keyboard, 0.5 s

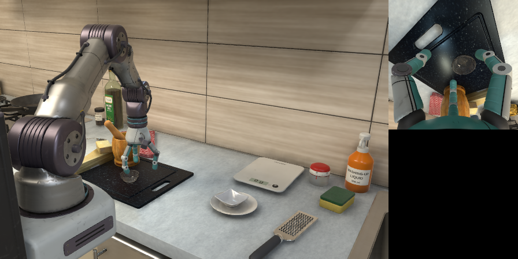R -165 452 1023, 0 100 0, -99 0 16, 82, tips 0 -48 123, 41 24 123, -41 24 123. Camera 526, 0 31 95, 100 -1 0

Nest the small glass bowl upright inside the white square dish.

> a28 f9 w11 q6
